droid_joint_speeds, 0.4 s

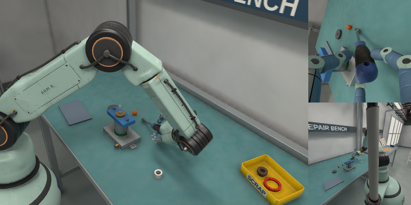R joints 42 43 97 58 82 30, 437 -151 957, 27 82 -50, -15 -47 -87, 36, tips 0 -23 147, 25 15 147, -22 14 147. Torso joints 278. Base. Camera -123 -710 1591, 57 61 -55, 74 -67 3

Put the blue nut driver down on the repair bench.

[0.04, 0.26, -0.12, -0.01, -0.06, -0.14, 0.75, 0.000, 0.000, 0.000, 0.000, 0.000, 0.000, 0.000, 0.000, 0.000, 0.000, 0.000, 0.000, 0.000]
